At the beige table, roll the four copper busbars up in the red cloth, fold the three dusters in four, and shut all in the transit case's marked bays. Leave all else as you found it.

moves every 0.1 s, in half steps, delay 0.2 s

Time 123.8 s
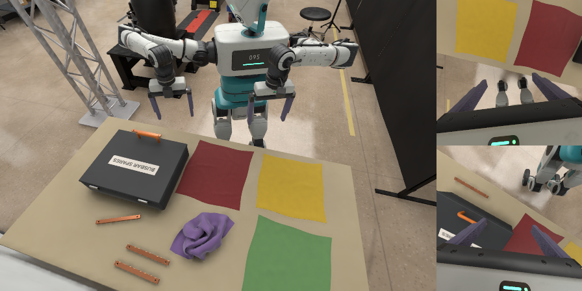C552 R447647403500600500599500512128e401589461 L541642390500600500401500487128e606592423

hold
B504500500
B515500500
B530500500
B543500500
B552500500
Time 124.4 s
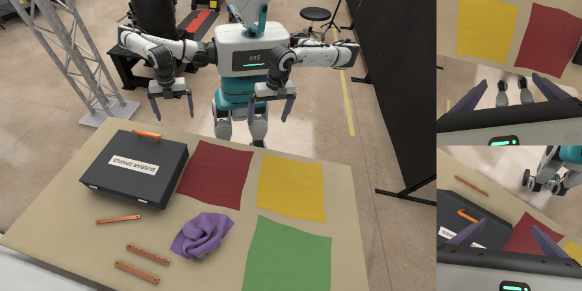C552 R447646399500600499599500512128e401589459 L541642386500600500401500487128e607592420

B557500500
B558500500
B555500500
B548500500
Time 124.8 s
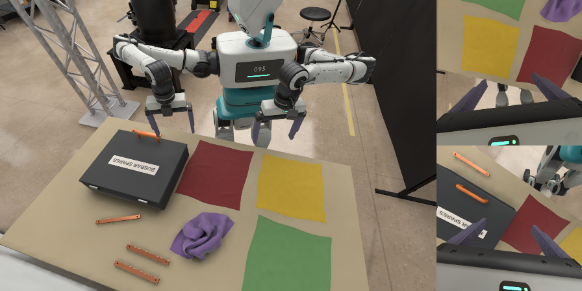C552 R450647375500600500599500512128e404589437 L544642362500600500401500487128e610592399

B537500500
B524500500
B510500500
hold
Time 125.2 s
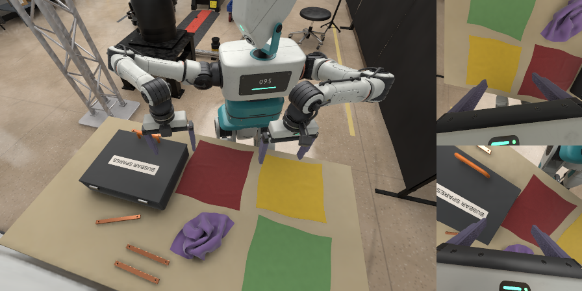C552 R453647355500600500599500512128e407589416 L547643342500600500401500487128e612592377

hold
B501500503
B502500514
B501500529
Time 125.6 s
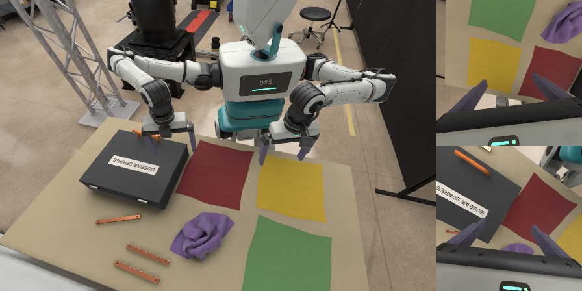C552 R453646355500600500599500512128e407589413 L547642342500600500401500487128e612592375

R503500499 B500500544
L503500502 B501500556
B501500564
R501500498 B500500567
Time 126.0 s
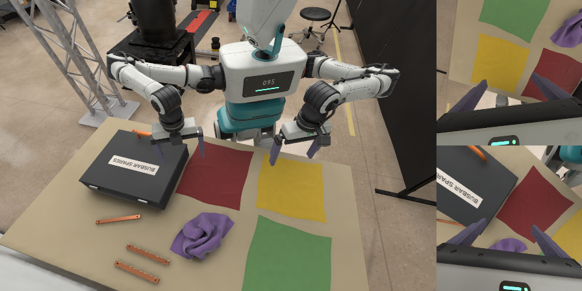C552 R463647346500600500597500523128e411589402 L558642343500600500403500477128e619592381

B500500566
B500500561
B500500553
B500500541
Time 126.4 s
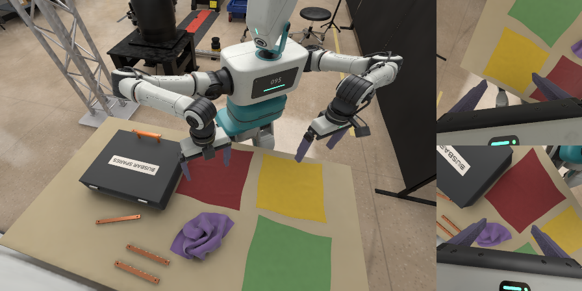C552 R486647333500600500591500542128e423589378 L580643350500600500409500458128e631592399

B500500526
R497500501 B500500511
L497500498
hold
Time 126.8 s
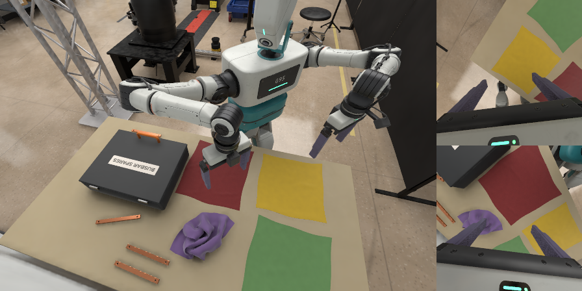C552 R500647329500600500586500552128e434589364 L591643356500600500415500448128e637592412

hold
hold
R497500498500502500500
R492500497500506500500
R487500494500512500500
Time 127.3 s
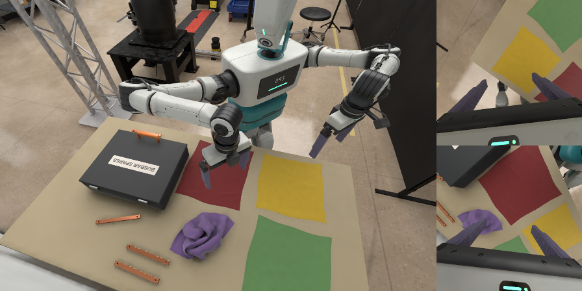C552 R499647329500600500586500552128e434589364 L590643355500600500414500448128e637592412

R480500490500516500500
R473502487500520500500
R469502485500526500500
R466502483500528500500
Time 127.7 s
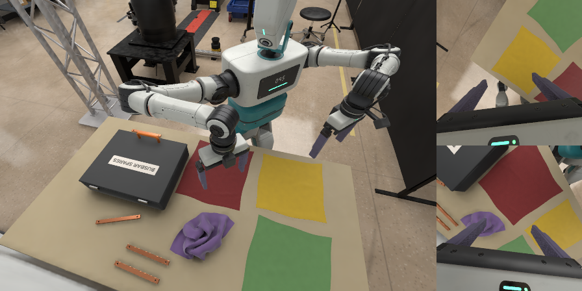C552 R496647327500600500590500544128e432591364 L591643355500600500414500448128e637592412

R466504483500528500500
R466504483501528503500
R464504481501528503500
R467504481500528500500
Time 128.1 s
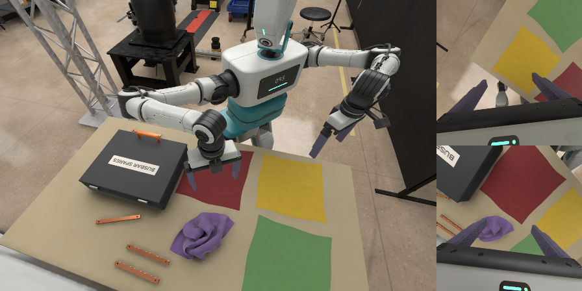C552 R489647324501600500597499525128e429598365 L591643355500600500414500448128e637592412

R467506481500528500500
R467506481499528502500
R467506481499528502500
R467506481500528500500
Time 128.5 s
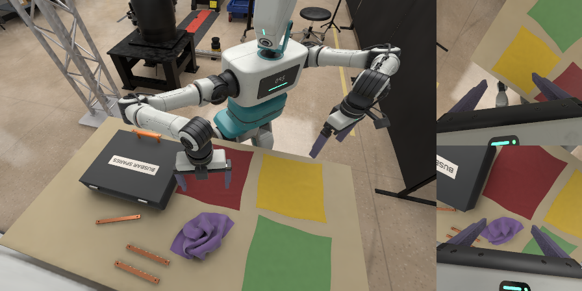C552 R482648320501600500600499503128e427604366 L590643355500600500414500448128e637592412

R468506479500530500500
R468508479499530502500
R468508479501528503500
R468508479502528501500
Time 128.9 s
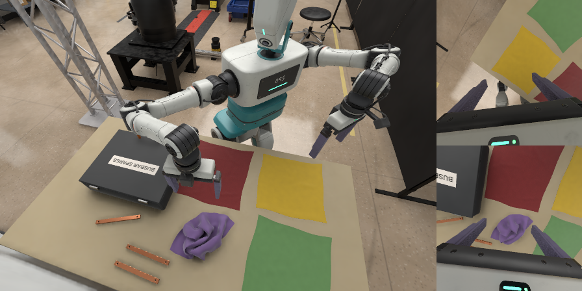C552 R474649315501600500598499481128e426611365 L590643355500600500414500448128e637592412

R468510479500528500500
R471510479499528502500
R471510479499528502500
R471508479499528502500
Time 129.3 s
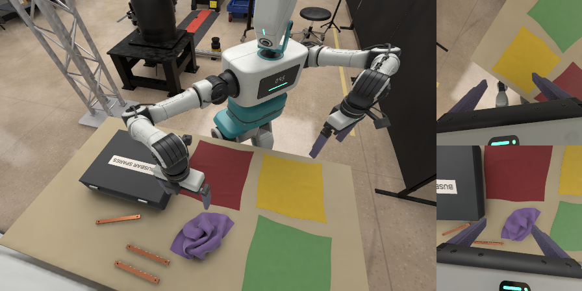C552 R467652311501600501591499460128e426616365 L591643355500600500414500448128e637592412

R469510478500528500500
R469510478499528502500
R471512479499528502500
R472512477500528500500
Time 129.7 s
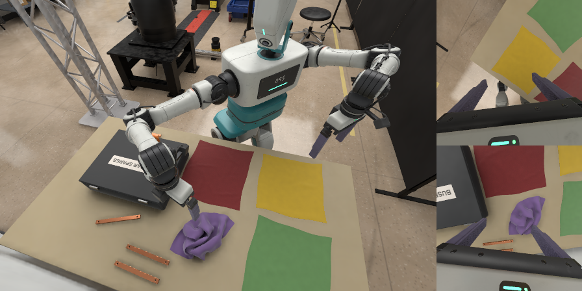C552 R461654306500600500580500441128e426618365 L590643355500600500414500448128e637592412

R472512477500528500500
R472510477499528502500
R473510475499528502500
R473512475500528500500
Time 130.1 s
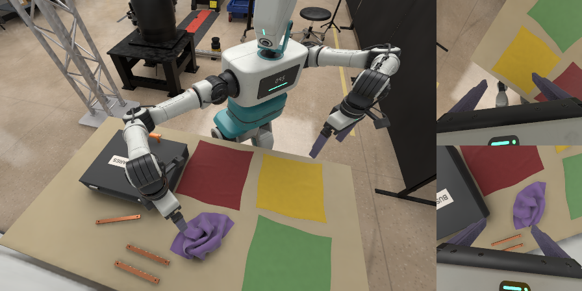C552 R454656301500600501565500424128e426617365 L590643355500600500414500448128e637592412

R472512477498528499500
R473512475497528501500
R474514474499530502500
R474512474500530500500
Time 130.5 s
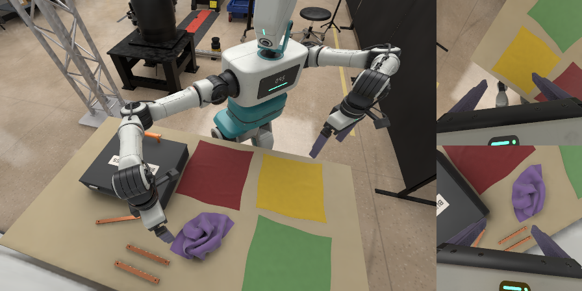C552 R449659296500600501550500413128e426611365 L591643355500600500415500448128e637592412

R473514472498530499500
R471516471497532501500
R469518470499532502500
R472520470500532500500
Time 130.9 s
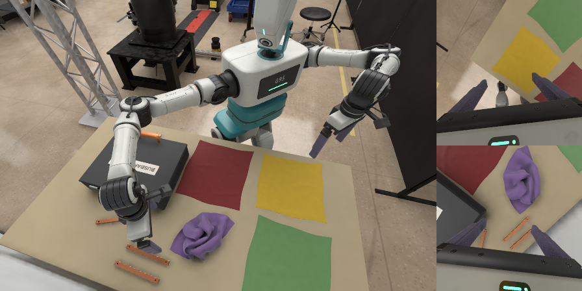C552 R443662291500600500529500404128e429604363 L591643355500600500415500448128e637592412

R472524470500530500500
R474528471499530502500
R475530472497528501500
R479532474498526499500
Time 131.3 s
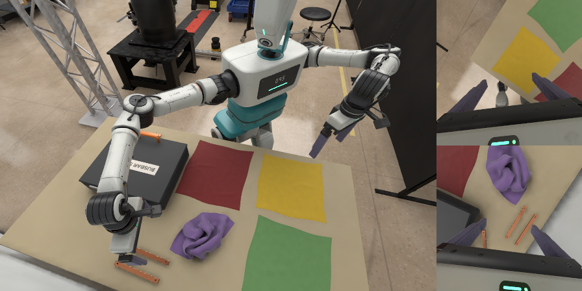C552 R435667284500600501501501400128e434599358 L591643355500600500414500448128e637592412

R480536475500524500500
R483540479499522502500
R485544483497518501500
R492550487498514499500
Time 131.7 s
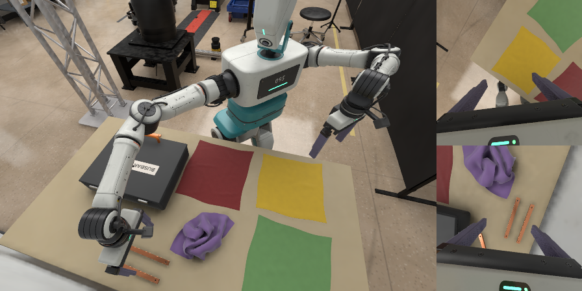C552 R430674278500600501480501402128e440600352 L590643356500600500414500448128e637592412

R494554491500510500500
R496544495
R498528496500502500500
R499512497
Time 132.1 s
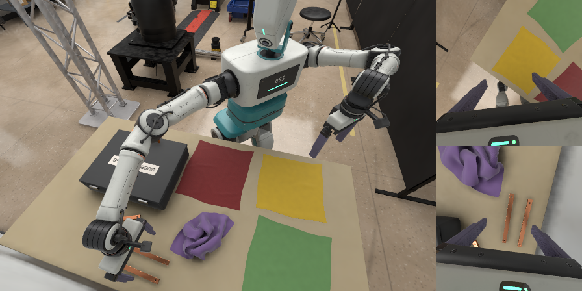C552 R428685275500600500469500405128e444605347 L590643355500600500414500448128e637592412

hold
R500500500
hold
hold
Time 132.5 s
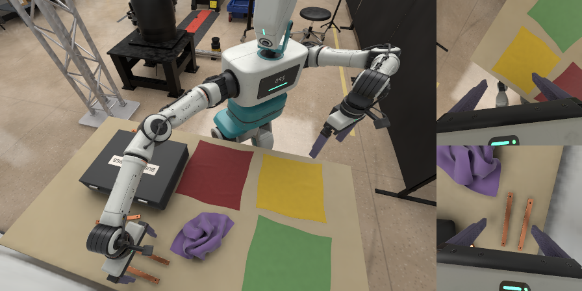C552 R428689275500600501468501405128e446607346 L591643355500600500414500448128e637592412

hold
R500502500
R500506500
R501510498
R501510498
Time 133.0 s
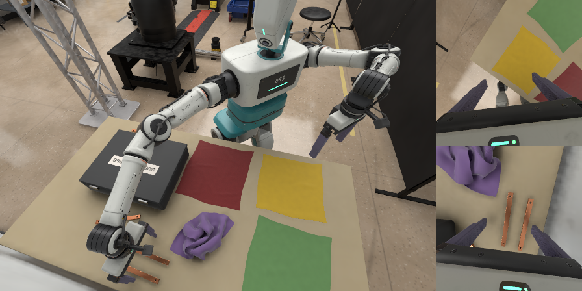C552 R428689275500600500468500405128e445607346 L591643355500600500415500448128e637592412

R499508497
R498508499
R500508500
R500506500
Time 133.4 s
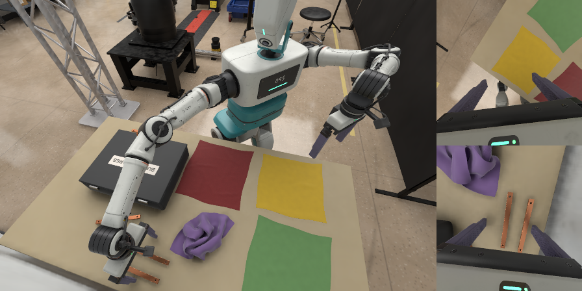C552 R428691275500600501468501405128e446608345 L590643355500600500414500448128e637592412

R500504500
R500504500
R500504500
R500504500
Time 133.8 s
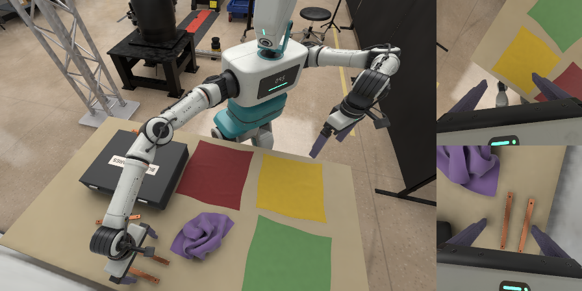C552 R428693274500600500468500405128e446609345 L590643355500600500414500448128e637592412

R500502500
R500502500
R499504502
R500504500
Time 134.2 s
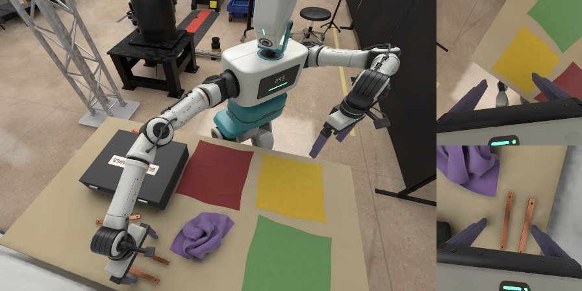C552 R428693274500600500468500405128e447609345 L590643355500600500414500448128e637592412

R500504500
R500506500500500500500
hold
R500502500
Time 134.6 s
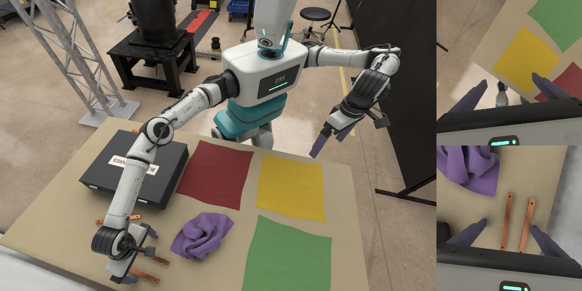C552 R428694275500600500468500405128e447609345 L591643356500600500414500448128e637592412

hold
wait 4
R499500502500500500496
R499498502500500500486
hold
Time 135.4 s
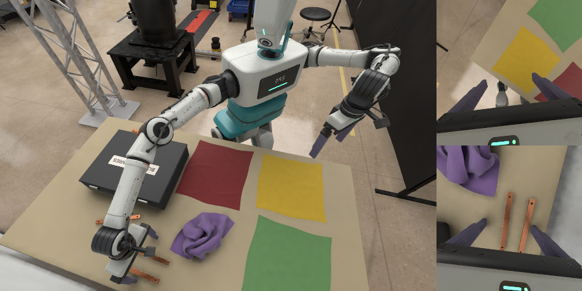C552 R428694274500600500468500405128e446609345 L591643356500600500415500448128e637592412

hold
R500500500
hold
hold
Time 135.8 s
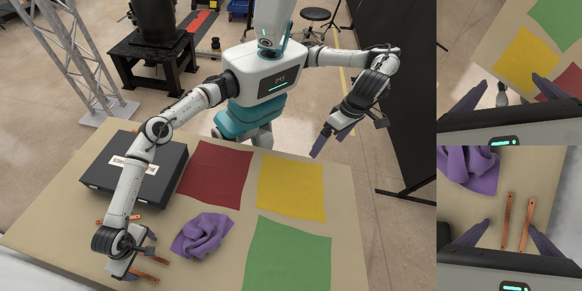C552 R428693275500600500468500405114e446608346 L591643355500600500415500448128e637592412

R500500500500500500490
hold
hold
R500500500500500500488
hold
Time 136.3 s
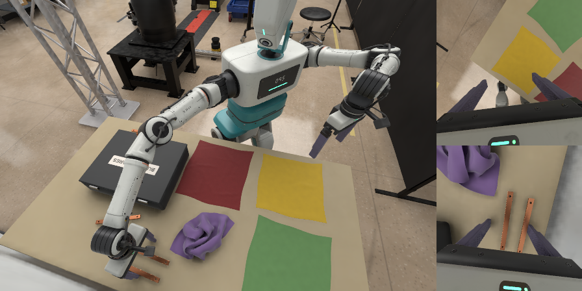C552 R428693275500600500468500405104e446609345 L590643355500600500414500448128e637592412

hold
hold
R500500500500500500488
hold
hold
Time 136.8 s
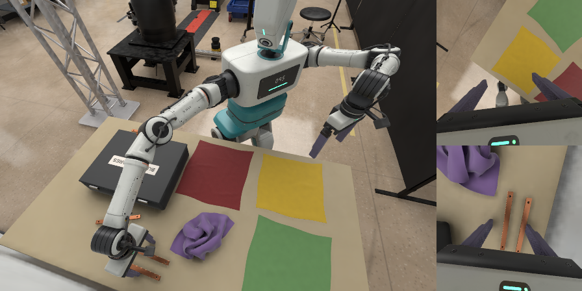C552 R428693275500600500468500405092e446609345 L590643355500600500414500448128e637592412

hold
R500500500500500500488
hold
hold
hold
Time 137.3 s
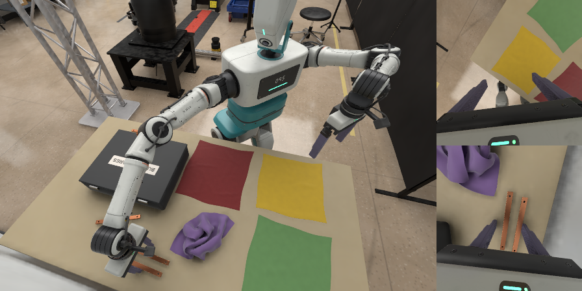C552 R428693275500600500468500405070e446608346 L590643355500600500414500448128e637592412

R500500500500500500488
hold
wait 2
R500500500500500500490
hold
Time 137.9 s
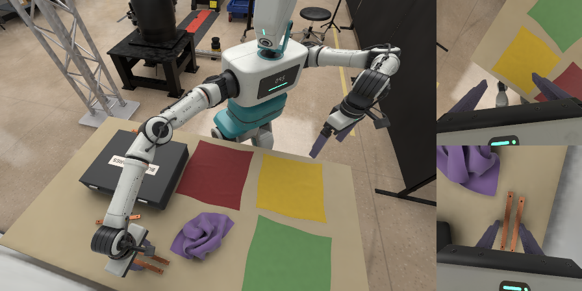C552 R428693275500600500468500405056e446608346 L590643355500600500414500448128e637592412

hold
hold
R500500500500500500492
hold
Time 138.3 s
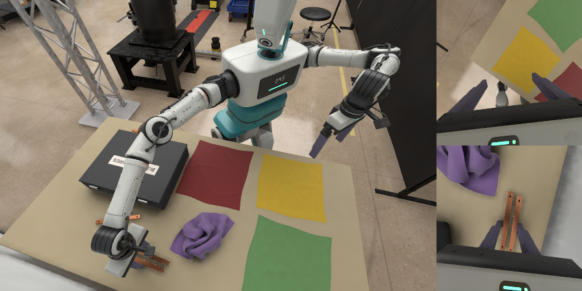C552 R428693275500600500468500405046e446608346 L590643355500600500414500448128e637592412

hold
hold
R500500500500500500494
hold
hold
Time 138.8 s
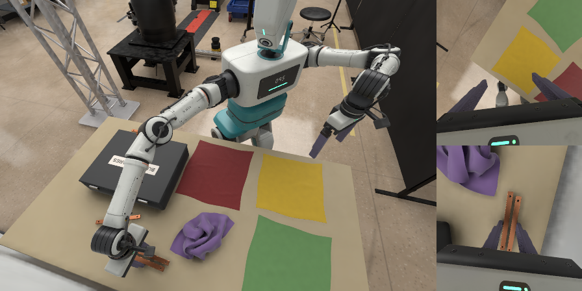C552 R428693275500600500468500405032e446608346 L590643355500600500414500448128e637592412

hold
R500500500500500500494
hold
hold
hold
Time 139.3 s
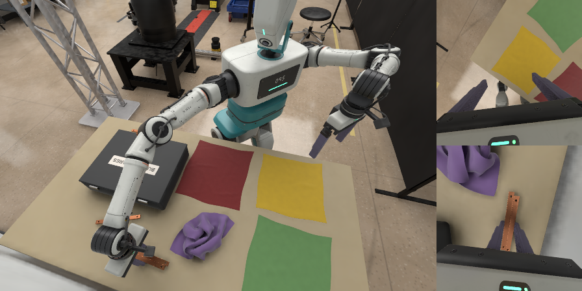C552 R428693275500600500468500405028e446608346 L590643355500600500414500448128e637592412

R500500500500500500488
hold
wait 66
R500492500
R502482501
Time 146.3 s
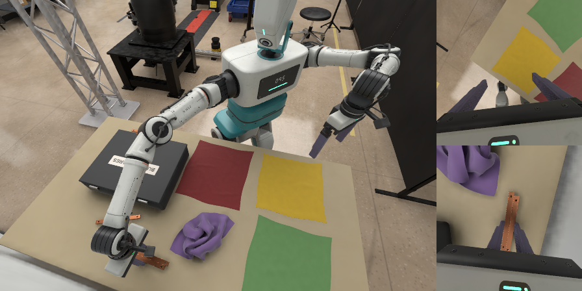C552 R428693275500600500468500405027e446608346 L590643355500600500414500448128e637592412

R504464505
R511450509
R526440519
R540438531e457472541
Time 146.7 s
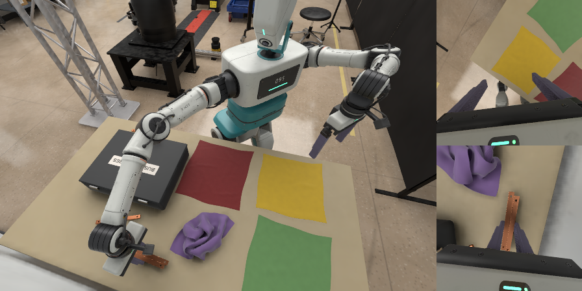C552 R428688275500600500468500405027e445606347 L590643355500600500415500448128e637592412

R555444541501498498500
R564454544
R569468548501498498500
R571480552
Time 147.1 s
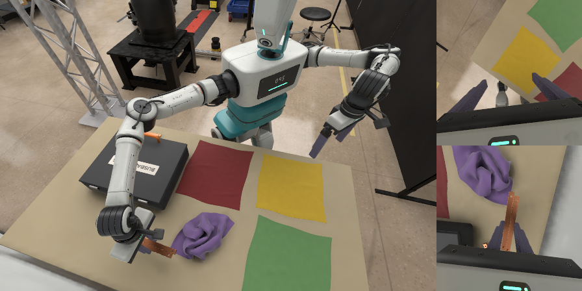C552 R438676282500600500469499405027e436600356 L590643355500600500414500448128e637592412

R573486553501498498500
R574488555e478534519
R571490559e482518520
R567492563501498498500e489486521
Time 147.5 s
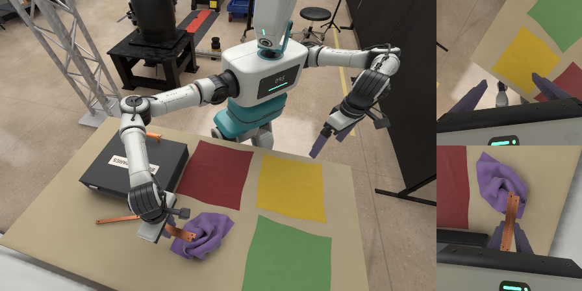C552 R454672293500600499471499404027e428604364 L590643355500600500414500448128e637592412

R556494568
R550500573
R546506576
R544512579503498499500
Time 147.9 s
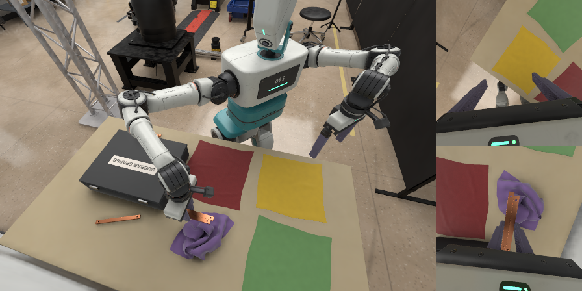C552 R468672307500600499471499404027e425602369 L591643355500600500415500448128e637592412

R543516581
R538518580501498498500
R532522578
R527526575
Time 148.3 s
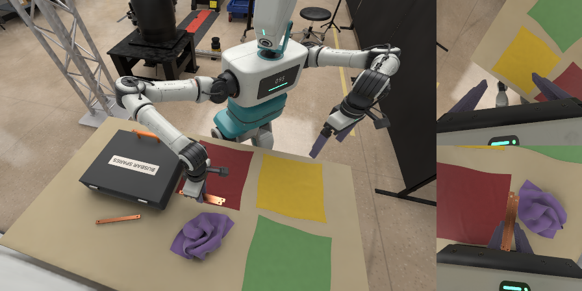C552 R478675325500600500472499404027e424594375 L590643355500600500415500448128e637592412

R523534570
R518542564
R514542552
R510538540
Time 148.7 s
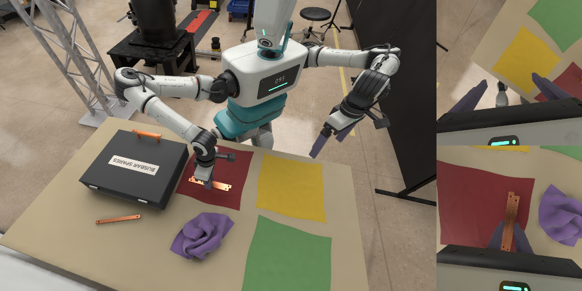C552 R484683341500600500473500404027e424590379 L590643355500600500414500448128e637592412

R509528527
R506516516
R502506508
hold
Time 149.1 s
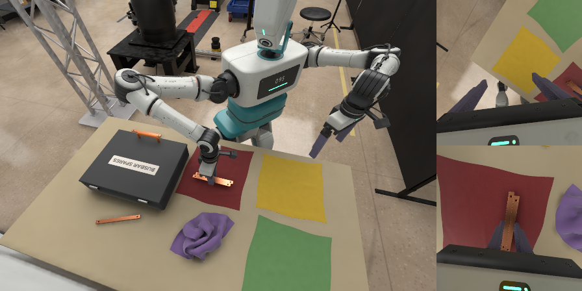C552 R486690349500600500473500404027e424590378 L590643355500600500414500448128e637592412

hold
hold
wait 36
R500502500
R500504500
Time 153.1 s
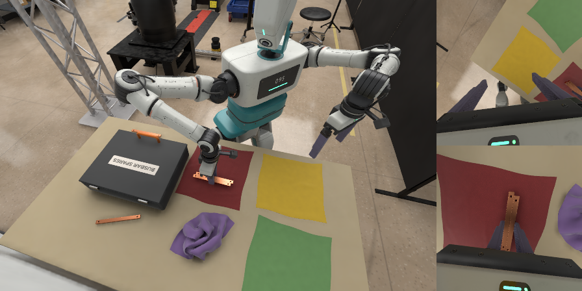C552 R486691349500600500473500404027e424590378 L590643355500600500414500448128e637592412

R500506500
R500504500
R500502500
R500500500
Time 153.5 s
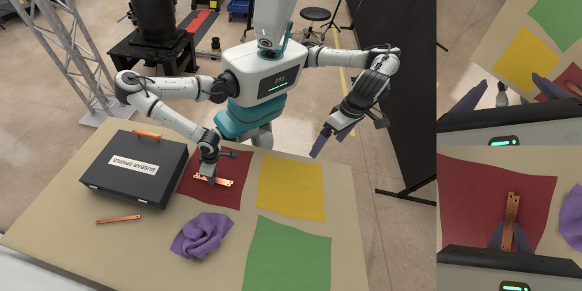C552 R486692349500600500473500404027e424591377 L590643355500600500414500448128e637592412

R500500500
R500502500
hold
R500500500
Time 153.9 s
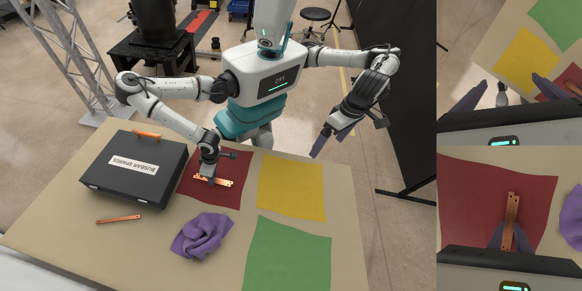C552 R486693349500600500473500404027e424591377 L590643355500600500414500448128e637592412

R500500500
hold
R502502501
hold
R500504500
R500506500
